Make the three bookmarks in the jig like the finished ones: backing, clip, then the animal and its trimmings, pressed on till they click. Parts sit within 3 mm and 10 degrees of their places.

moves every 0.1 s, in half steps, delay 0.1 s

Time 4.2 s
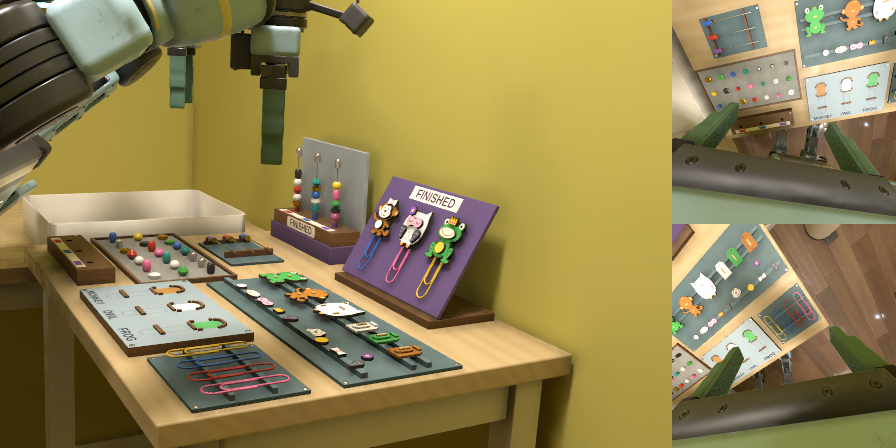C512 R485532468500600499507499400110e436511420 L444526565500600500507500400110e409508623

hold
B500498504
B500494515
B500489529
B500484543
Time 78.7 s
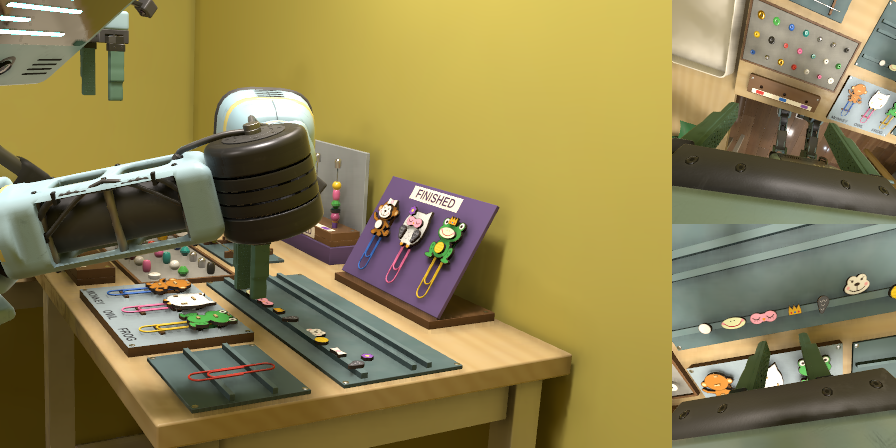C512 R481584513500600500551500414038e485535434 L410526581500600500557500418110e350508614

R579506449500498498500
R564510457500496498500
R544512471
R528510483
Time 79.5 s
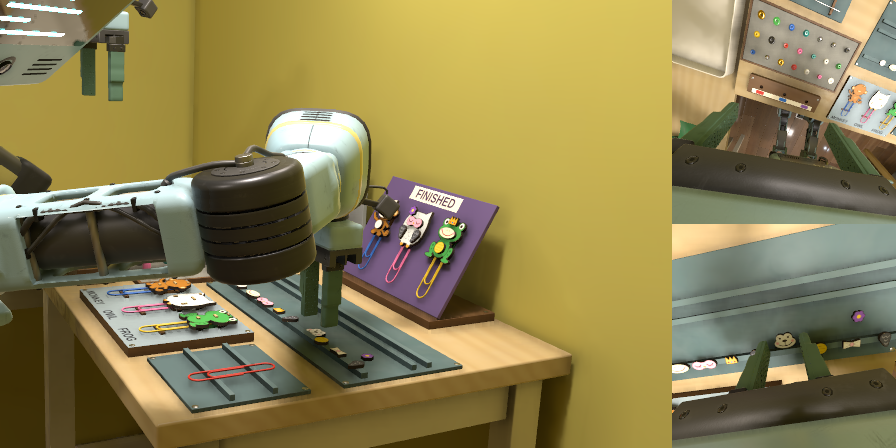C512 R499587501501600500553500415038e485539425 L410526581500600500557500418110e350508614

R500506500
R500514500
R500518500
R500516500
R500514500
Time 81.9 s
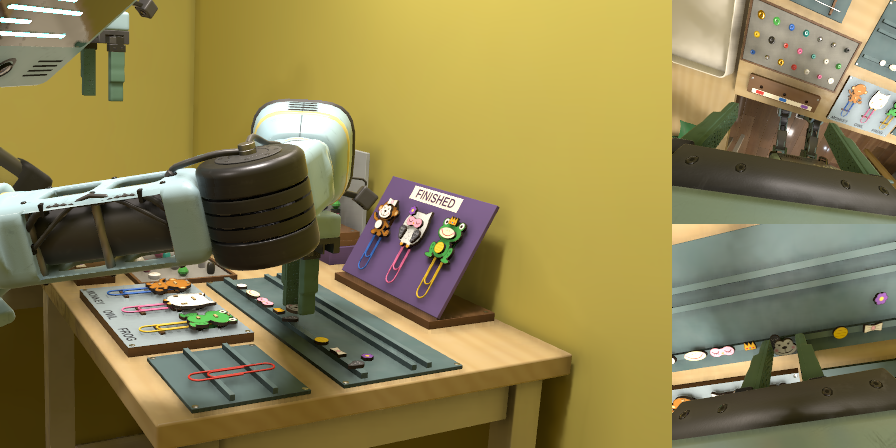C512 R488585509500600500552500415029e485536432 L410526581499600500557500418110e351508614

R411494561500504500500e500482565
R411496561e497482569
R411498561500502502500e493480572
R411500561500502502500
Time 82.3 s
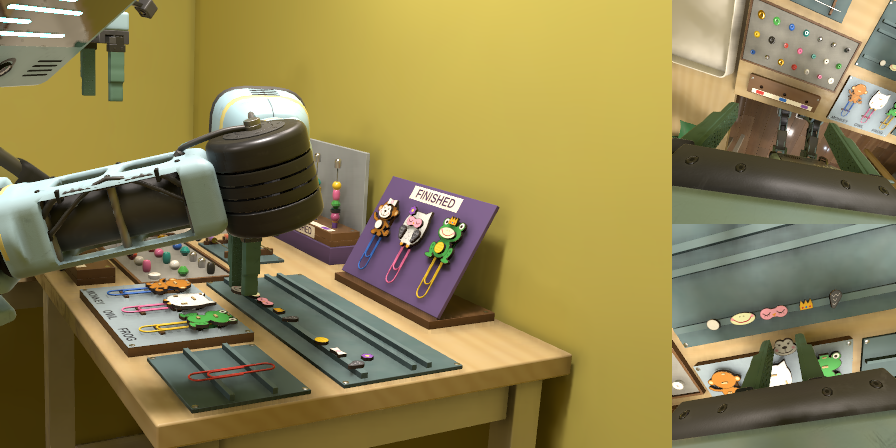C512 R469584522500600499550499413029e485531447 L410526581499600500557500418110e351508614

R414500559
R423506551500502500500
R438506543502504500500
R458508529
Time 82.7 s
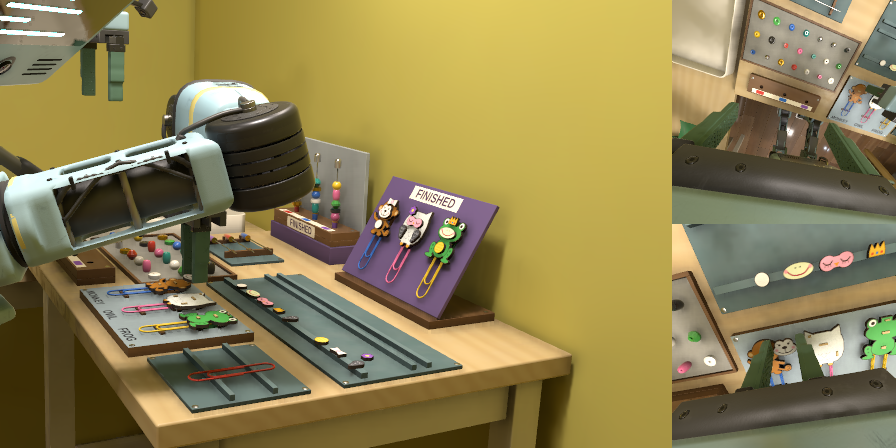C512 R452584534500600500548499412029e482530463 L410527581499600500557500418110e350508614

R475508518
R487506508
hold
hold
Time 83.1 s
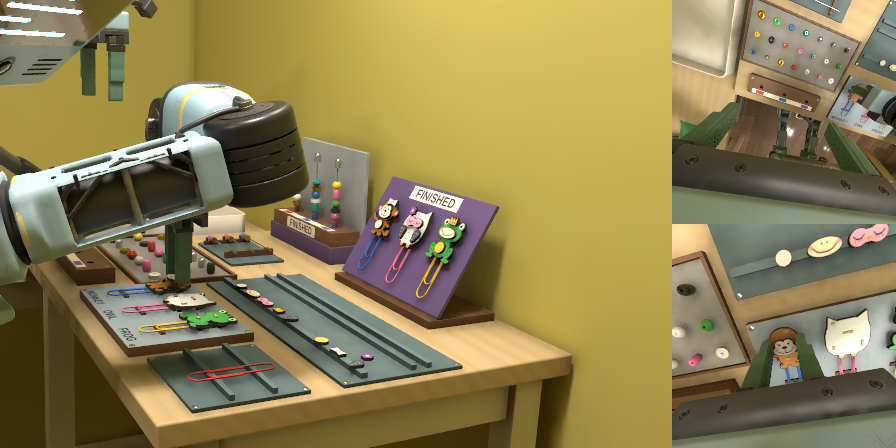C512 R448586536500600500548500412029e481530466 L410526581499600500557500418110e350508614

hold
R500502500498502500500
R500504500
R500506500
R500508500
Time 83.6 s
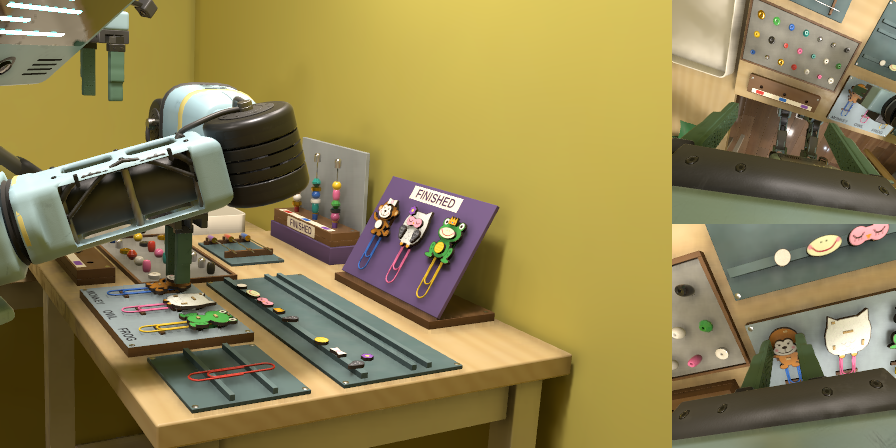C512 R449586536500600499547499412029e481530466 L410526581500600500557500418110e350508614

hold
hold
hold
R500502500500500500510
R500502500500500500504
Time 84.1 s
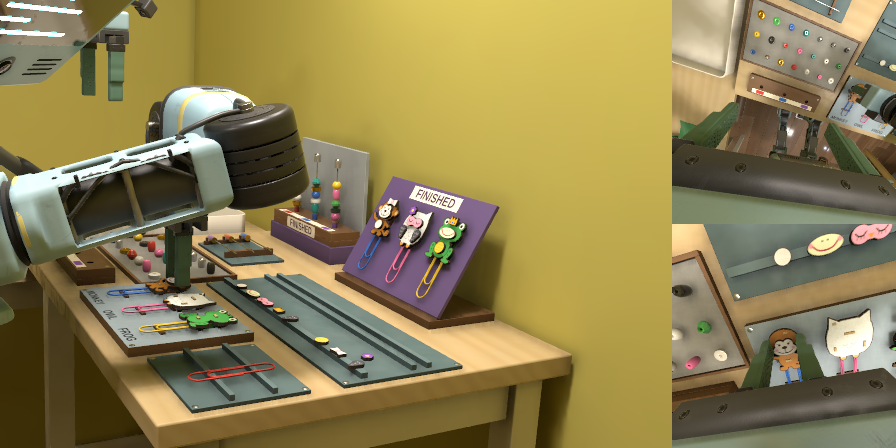C512 R448587536500600499547500412034e481531466 L410526581500600500557500418110e350508614

R500496500
R500488500
R508484497e497486494
R519486491
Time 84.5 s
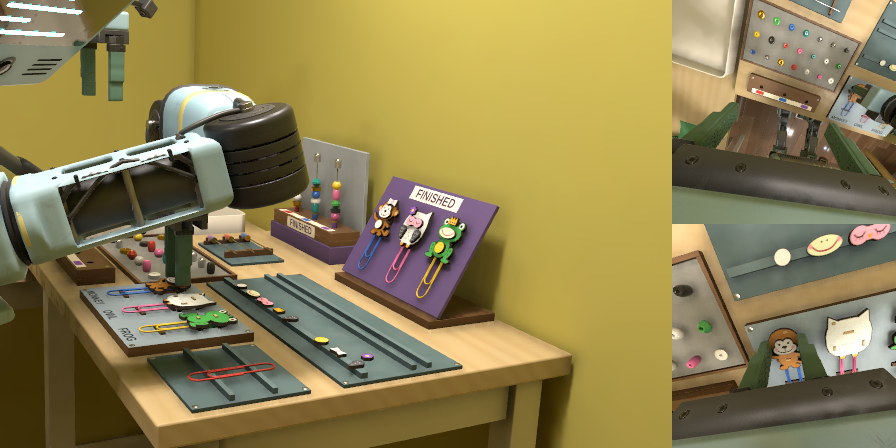C512 R449585536500600499547499412033e481529466 L410526581499600500557500418110e350508614

R539490479
R563494465
R578496459
R582498456
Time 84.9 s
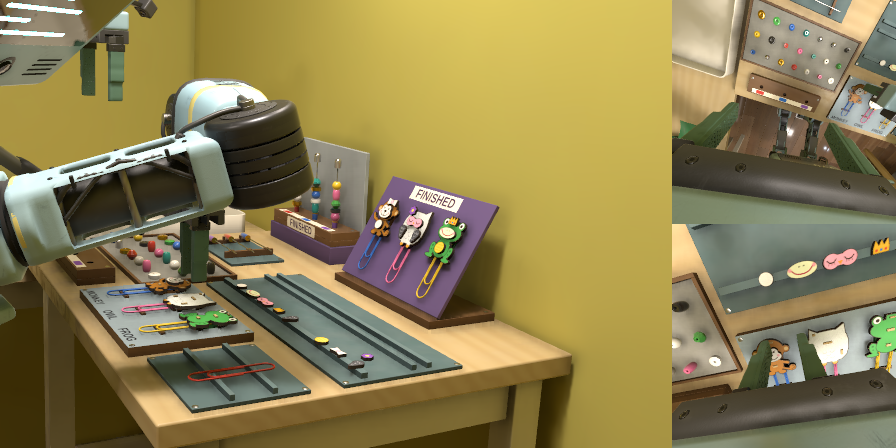C512 R461583529500600500547500412033e484531456 L410526581500600500557500418110e350508614

R580502457e510508438
R580504457
R574506460
R563508465
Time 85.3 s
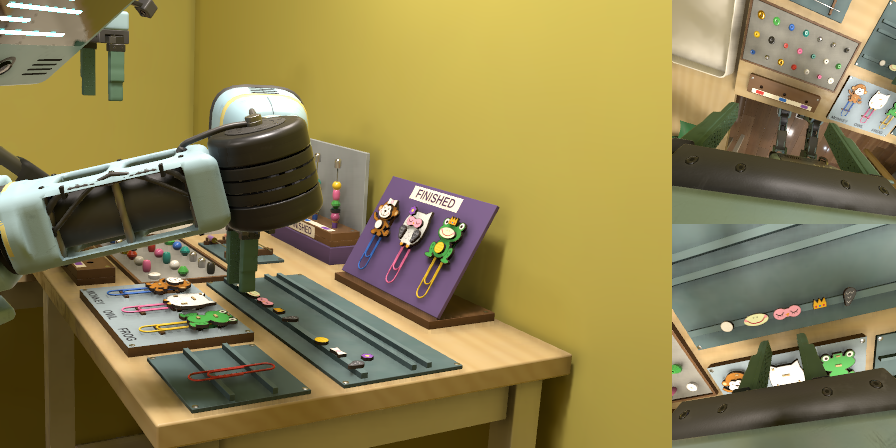C512 R476584521500600500547500412033e486533443 L410526581500600500557500418110e350508614

R548510474
R532512485
R517512491
hold
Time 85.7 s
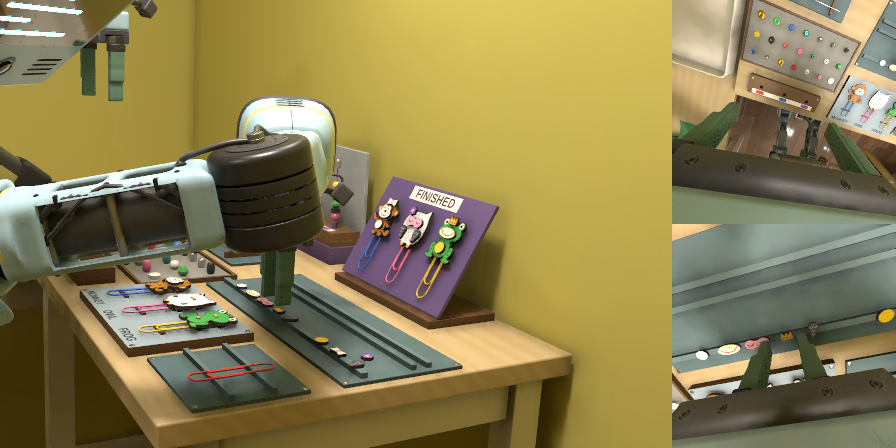C512 R486586516500600499547500412033e486536439 L410526581500600500557500418110e350508614

hold
hold
hold
R500500500500500500488
hold
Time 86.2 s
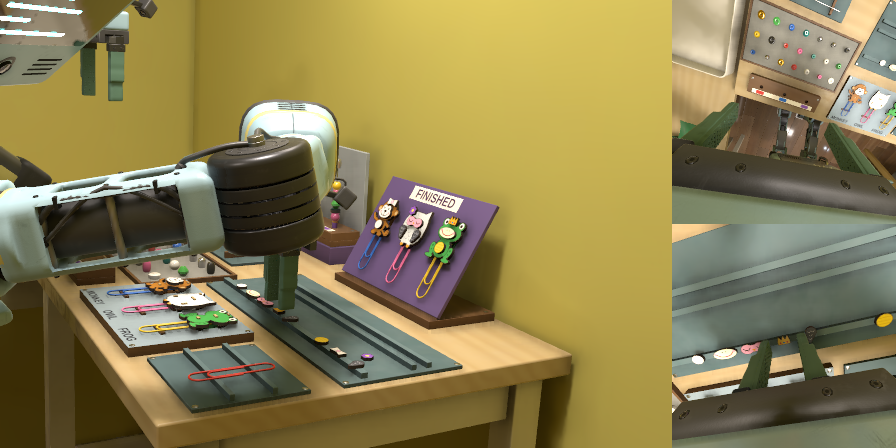C512 R486587515500600499547500412033e486536439 L410526581499600500557500418110e350508614

hold
hold
hold
R500506502
R500512502502498500500
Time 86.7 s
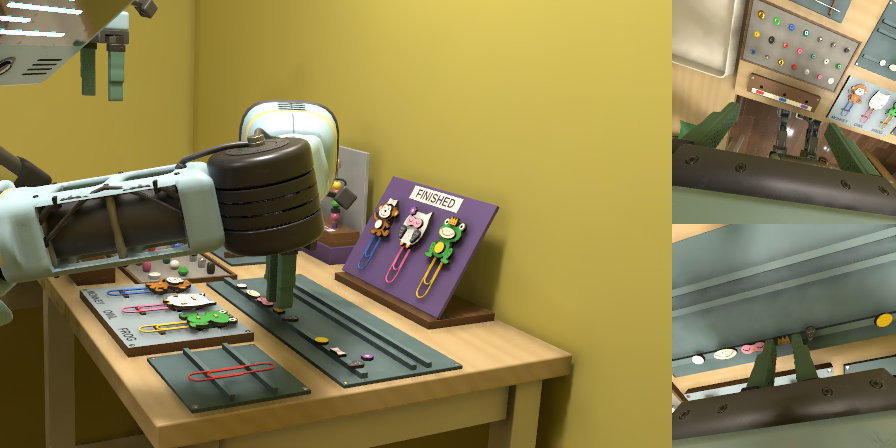C512 R486587516500600499547500412021e486536439 L410526581500600500557500418110e350508614

R500514500
R500510500500500500500
hold
hold
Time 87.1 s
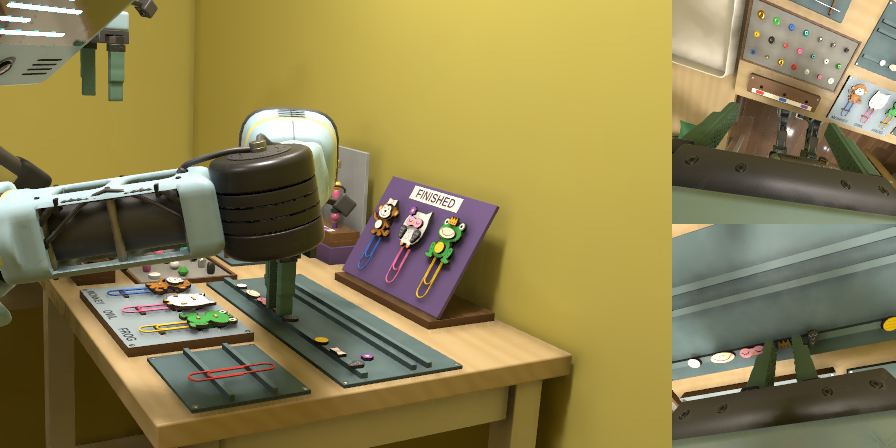C512 R486589516500600500548500412021e486537438 L410526581499600500557500418110e350508614

hold
R500502500
hold
R500502500
hold
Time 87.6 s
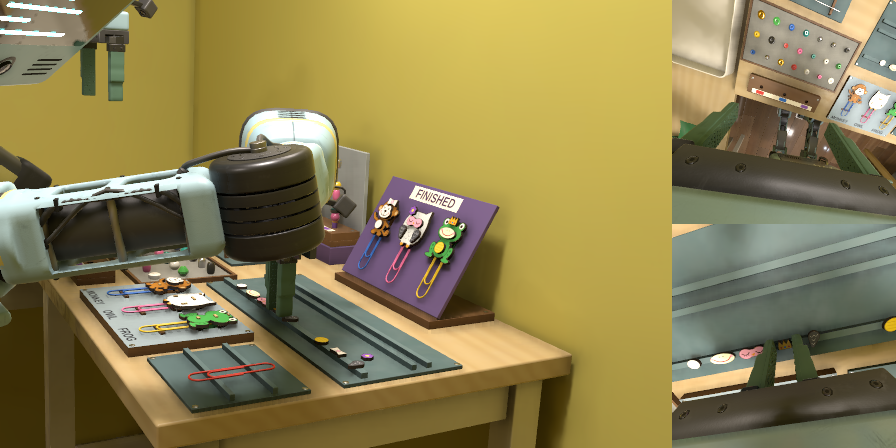C512 R486590516500600500548500412021e486537438 L410526581499600500557500418110e350508614

hold
R500500500500500500491
hold
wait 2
R500494500500500500496
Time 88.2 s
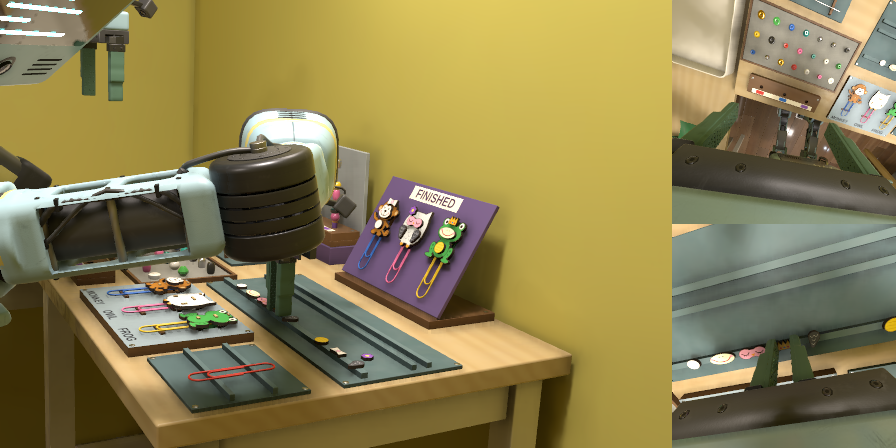C512 R486590516500600500548500412016e486538439 L410526581499600500557500418110e350508614

R500484498
R490476491
R474474478e495482481
R455478463e493480467
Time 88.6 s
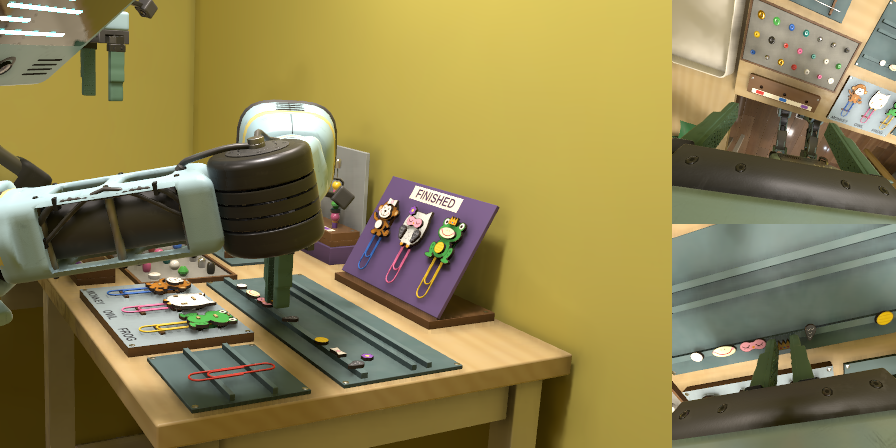C512 R482585513500600500548500412016e486535436 L410526581499600500557500418110e350508614

R441484447
R443496448
R460508464
R479512481
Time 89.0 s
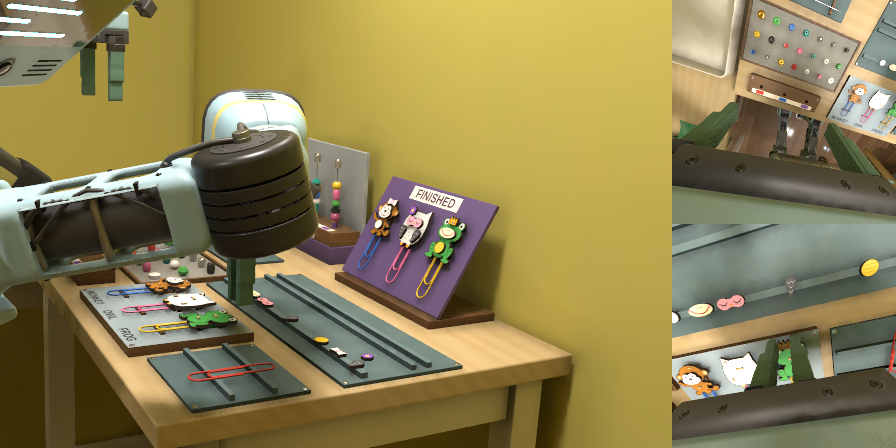C512 R472584504500600500548500412016e484534428 L410526581500600500557500418110e350508614

R491506493
hold
R500500500
hold
R500504500
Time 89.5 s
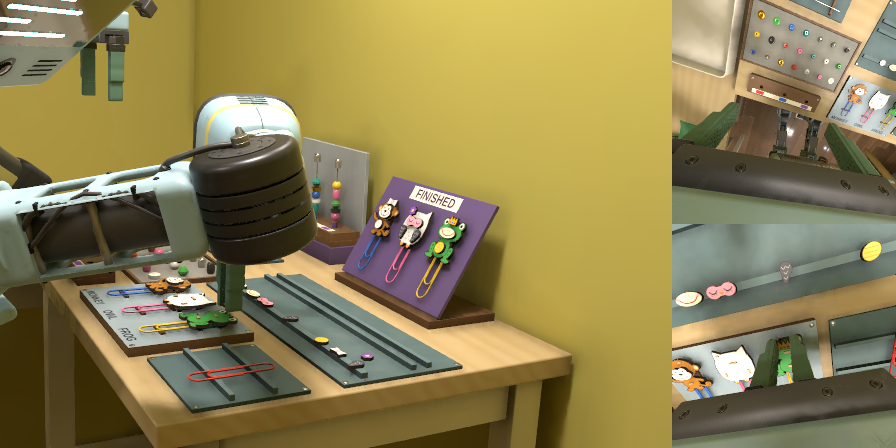C512 R471585503500600500548500412016e484535427 L410526581500600500557500418110e350508614

R500508500
R500510500
R500510500
hold
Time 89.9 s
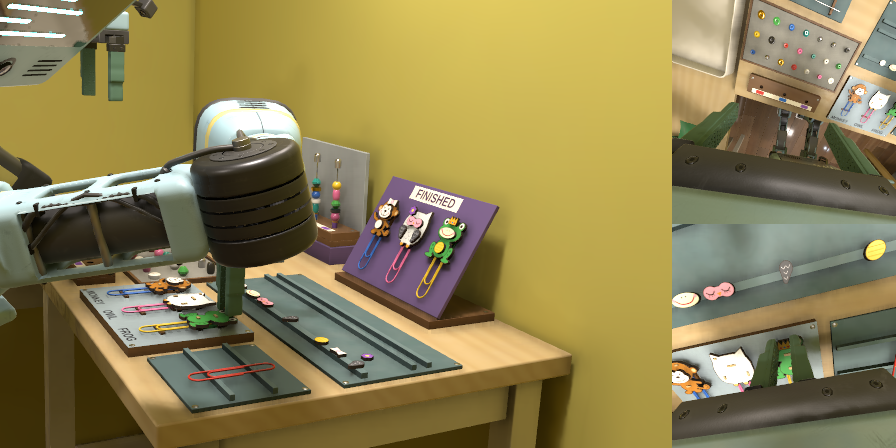C512 R471587503500600500548500412016e485536427 L410526581499600500557500418110e351508614

hold
hold
R500500500500502498511
hold
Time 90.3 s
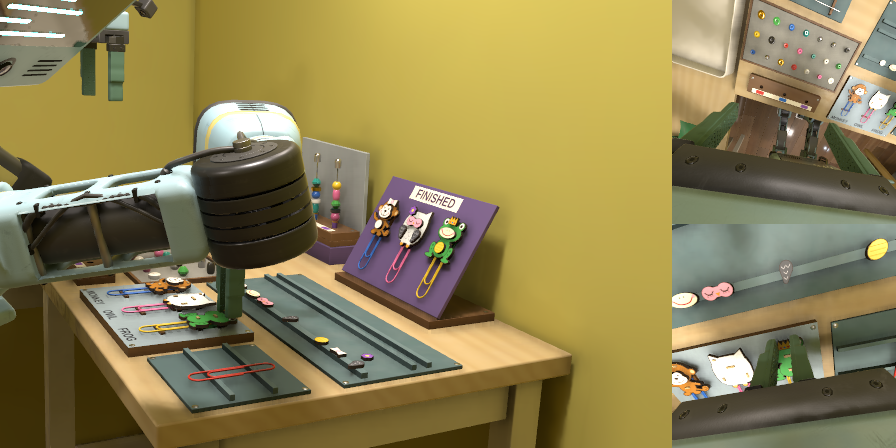C512 R471587503501600500547500412027e485536427 L410526581499600500557500418110e351508614

R500500500500500500500
hold
R500498500
R500490500
R508486497
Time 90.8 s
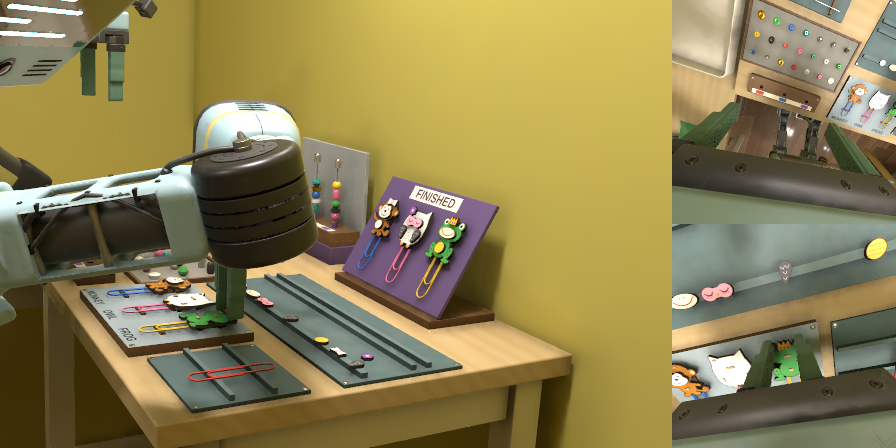C512 R471586503500600500547500412027e485535427 L410526581499600500557500418110e351508614

R521486491
R541490479
R564492469e492502463
R579498461
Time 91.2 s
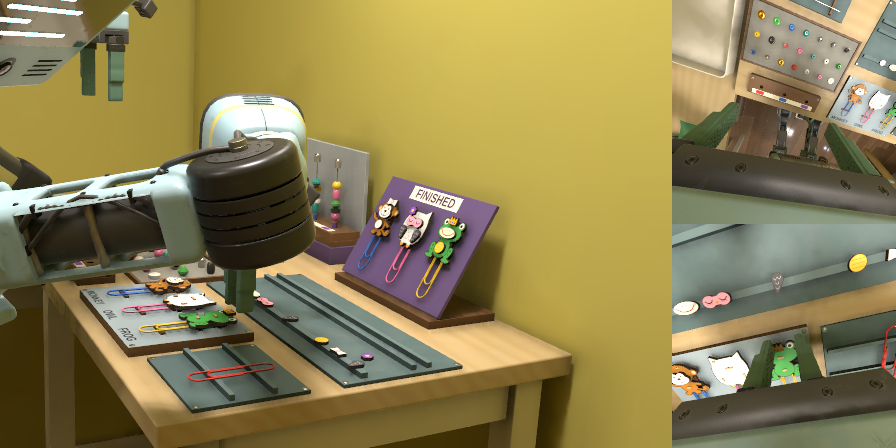C512 R477584500500600500547500412027e483536422 L410526581500600500557500418110e350508614

R583500460500498500500
R577506463
R566508469
R551510476
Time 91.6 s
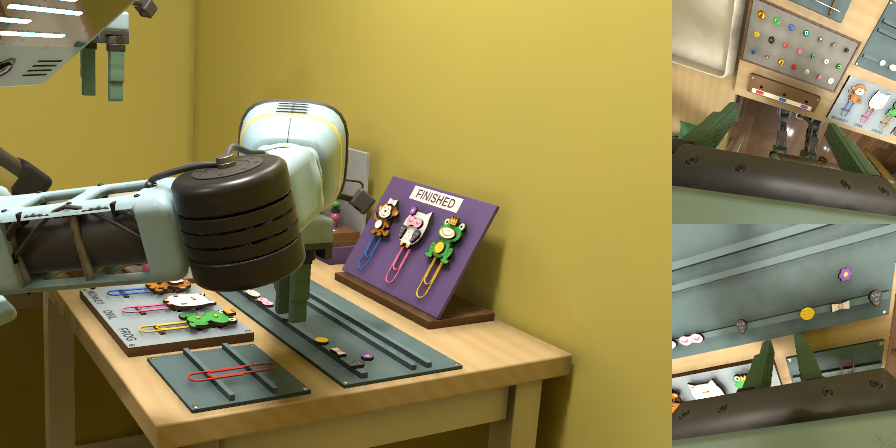C512 R494584491500600500548500412027e482539415 L410526581500600500557500418110e350508614

R532512485
R517512491
hold
R502502500
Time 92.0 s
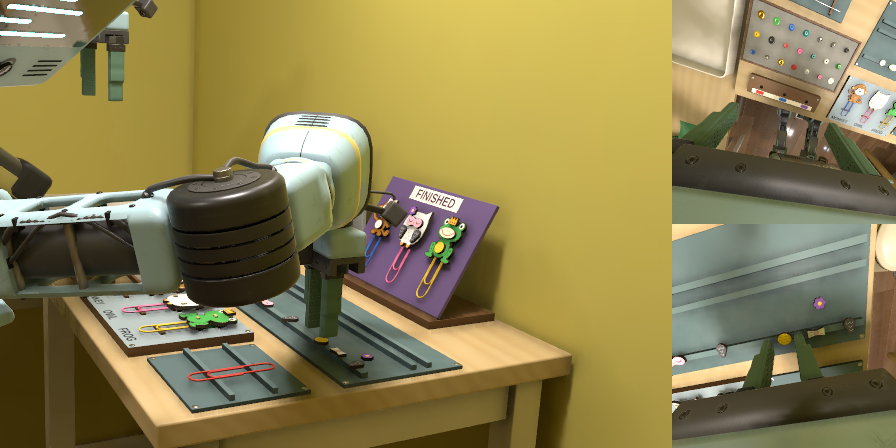C512 R500587488500600500548500412027e482541414 L410526581500600500557500418110e350508614

hold
hold
R500506500
R500512502
R500514502
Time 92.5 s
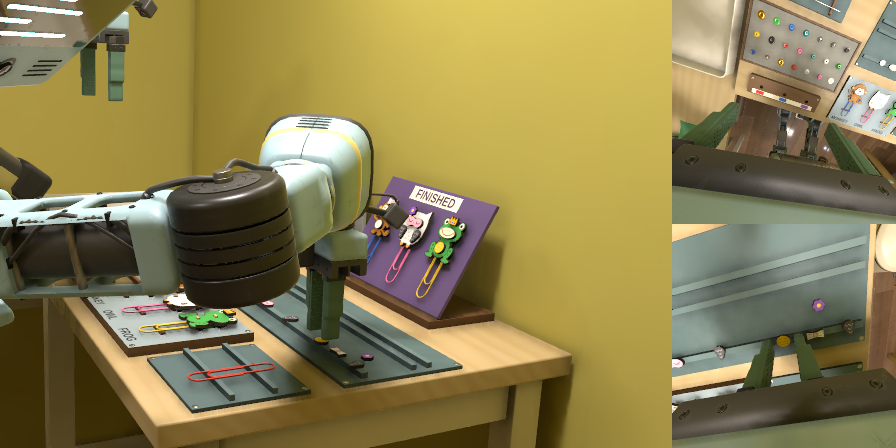C512 R501588488500600500548500412027e482541414 L410526581500600500557500418110e351508614

R500510500
R500506500
hold
hold
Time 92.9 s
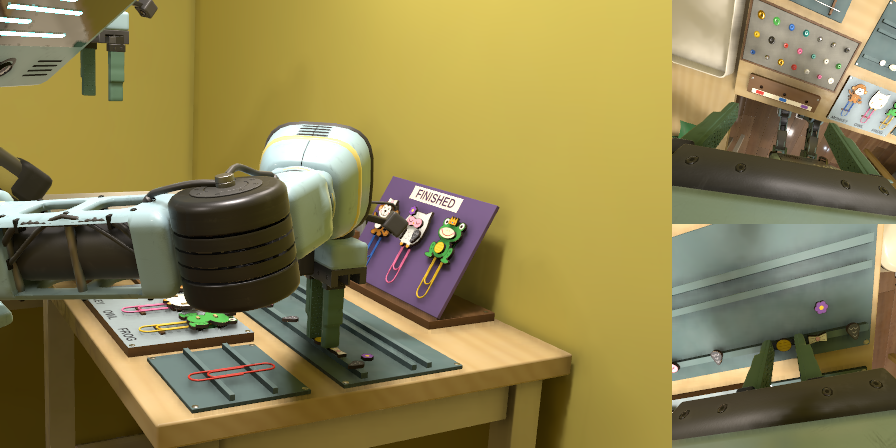C512 R501589488500600500548500412027e482542414 L410526581499600500557500418110e351508614

hold
R500500500500500500487
hold
hold
hold
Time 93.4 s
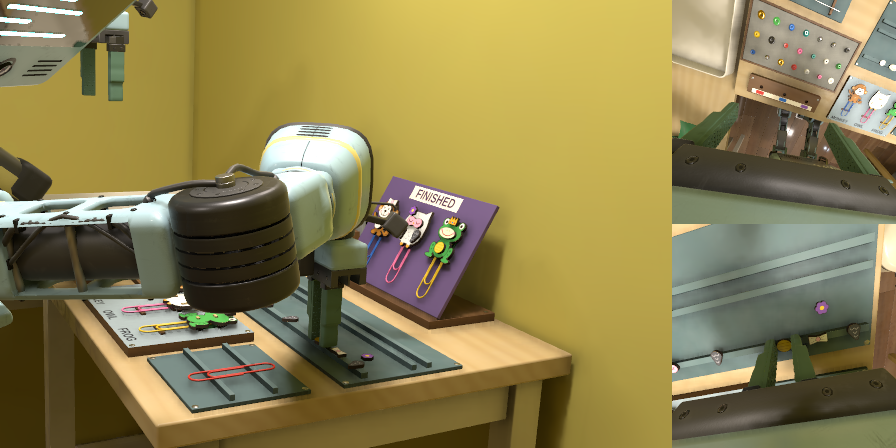C512 R501590488500600500548500412018e482542414 L410526581499600500557500418110e351508614

R500494500
R500484500e498488500
R490478502
R473478506
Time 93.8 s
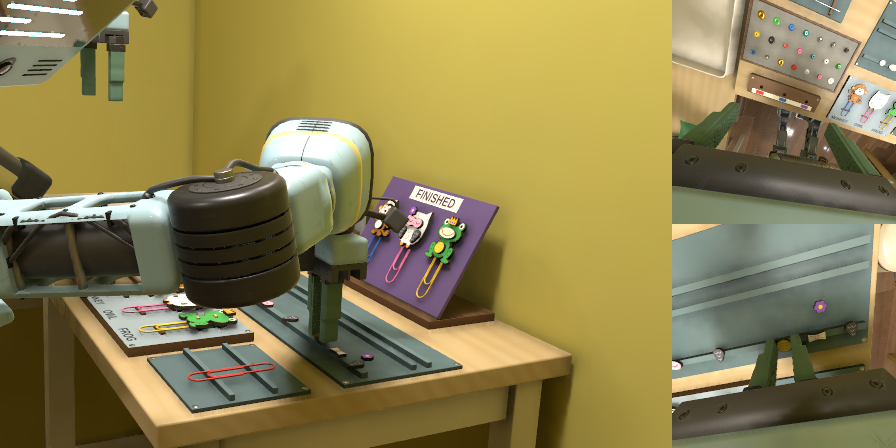C512 R500587489500600500548500412018e482540414 L410526581500600500557500418110e350508614

R445484513
R416486520
R399488525
R393492526e504480524
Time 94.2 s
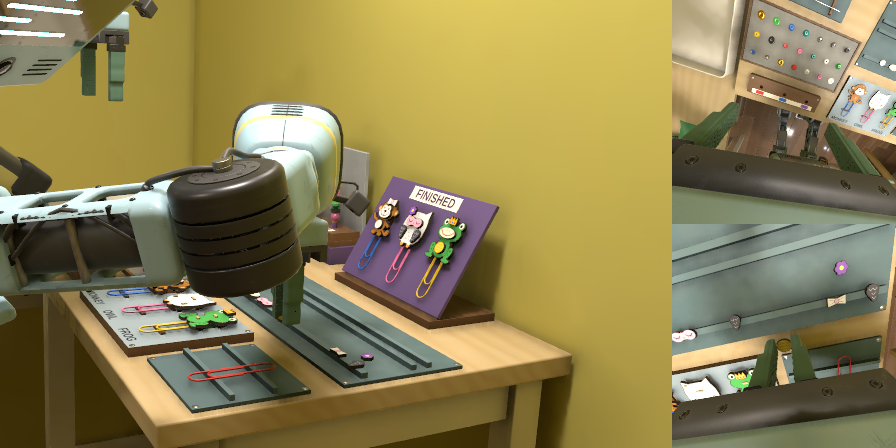C512 R484583493501600500548499412018e482538416 L410526581499600500557500418110e350508614

R399498525e504478528
R412500520e505482532
R434506515e505490528
R459510511e503494520
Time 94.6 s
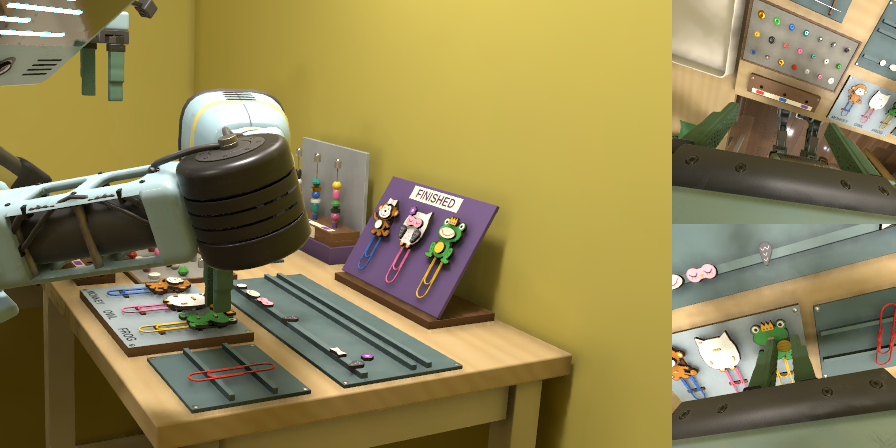C512 R464584497501600500548499412018e483534422 L410527581499600500557500418110e350508614

R479510506
R490504502
hold
hold
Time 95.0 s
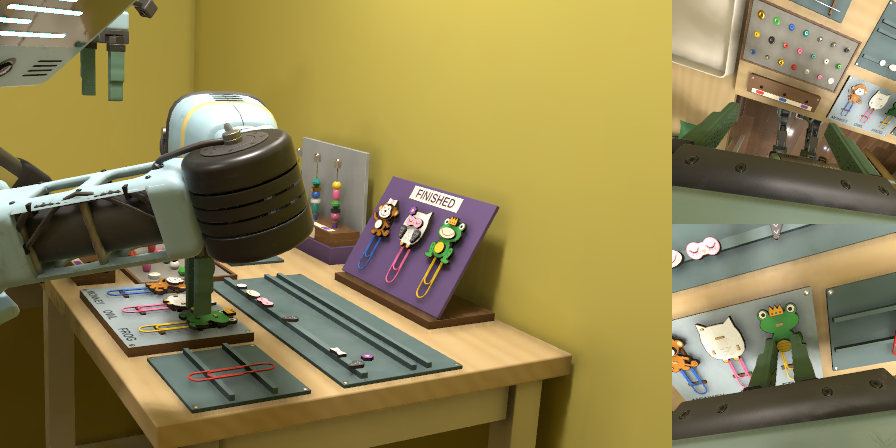C512 R462585498500600500548500412018e483534424 L410526581500600500557500418110e351508614

hold
R502504502
R502510502
R500510500
R500508500
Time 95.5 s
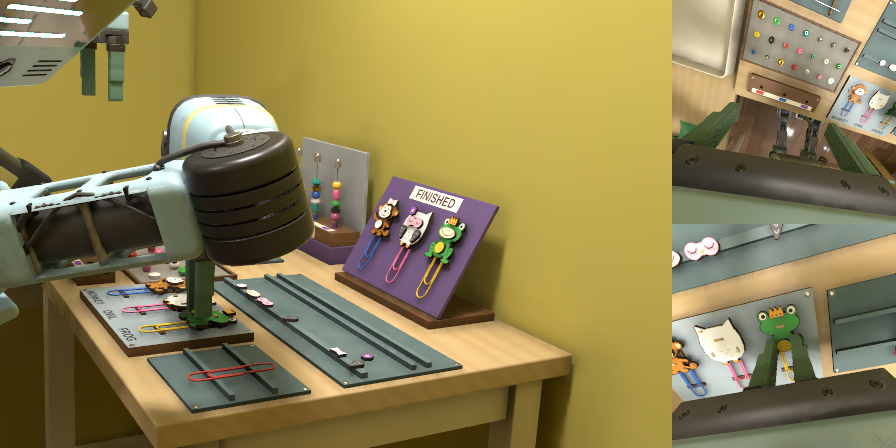C512 R462586498500600500548500412018e484534424 L410526581499600500557500418110e351508614

hold
R500502500
hold
hold
R500500500500500500510
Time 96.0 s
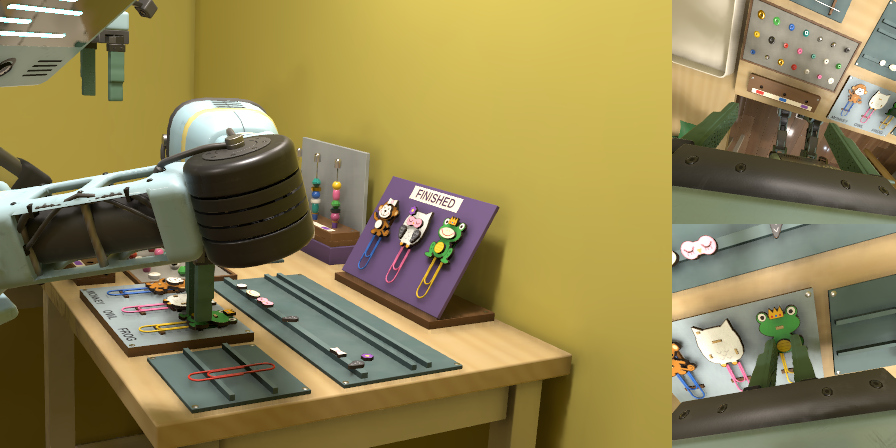C512 R462587498500600500548500412018e484535424 L410526581499600500557500418110e351508614

R500500500500500500504
R500496500
R500490500
R508486497
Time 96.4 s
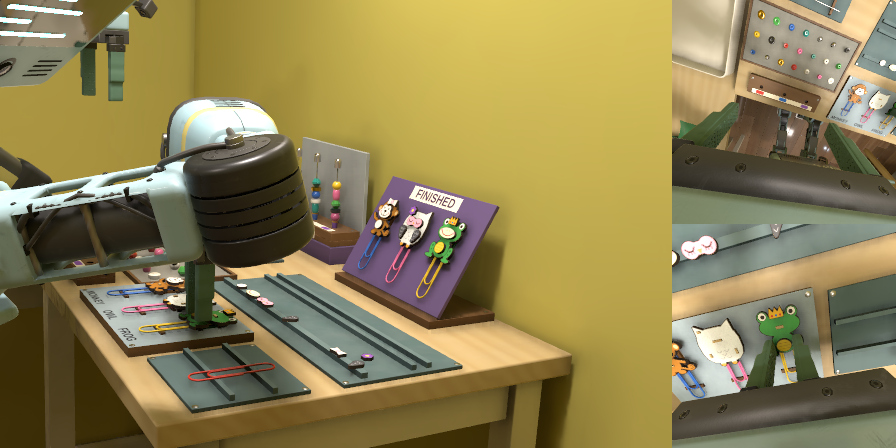C512 R462586498500600500548500412022e484534424 L410526581499600500557500418110e351508614

R520488489
R543490477
R565494463
R582496454e485514444
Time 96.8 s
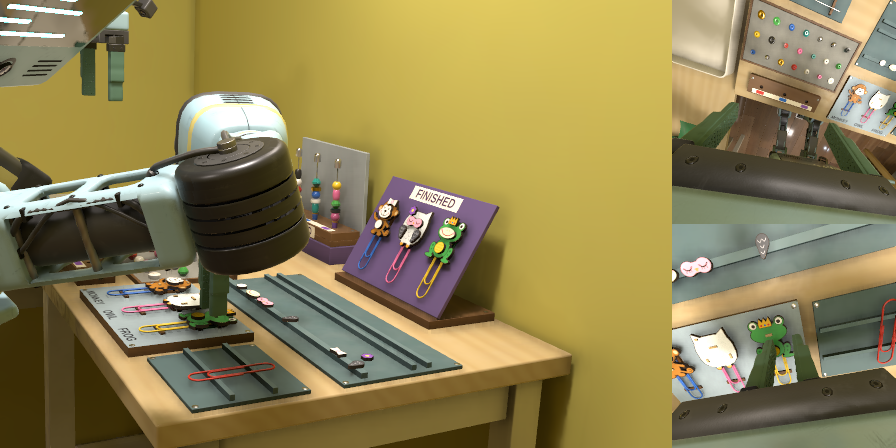C512 R471583493500600500548500412022e482536417 L410526581500600500557500418110e351508614

R585498452
R585500452
R586502454
R586502454
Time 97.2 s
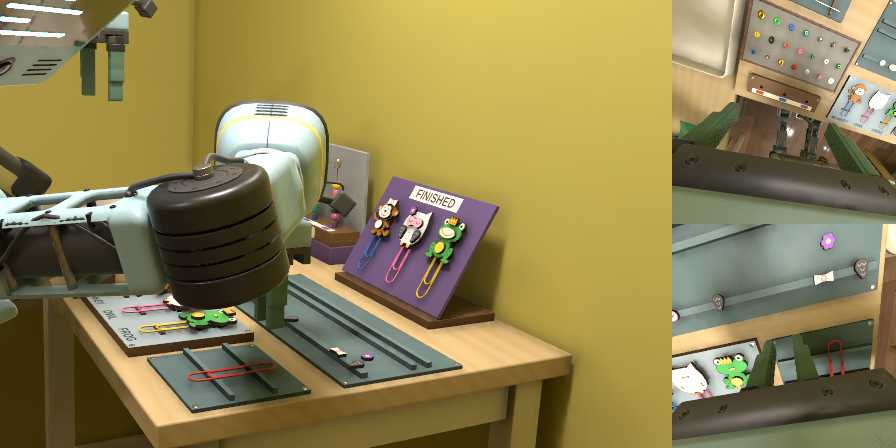C512 R489583483500600500548500412022e479540407 L410526581500600500557500418110e350508614

R584504454
R578508457e491508479
R569508462e494504487
R552508471500502498500e497502494
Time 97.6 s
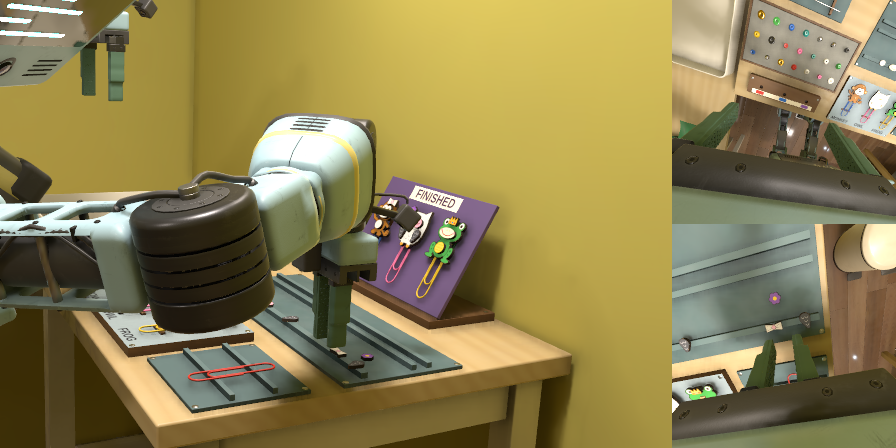C512 R506585473500600500548500412022e477542403 L410526581499600500557500418110e350508614

R532512483
R517510491
hold
hold
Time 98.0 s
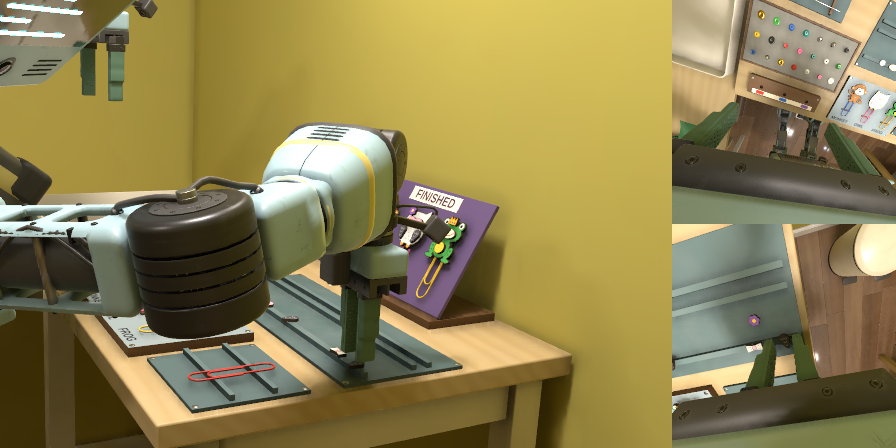C512 R511587470500600500547500412022e477543402 L410526581500600500557500418110e350508614

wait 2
R500506500500498500500
R500512502
R500514500500498500500
R500510500
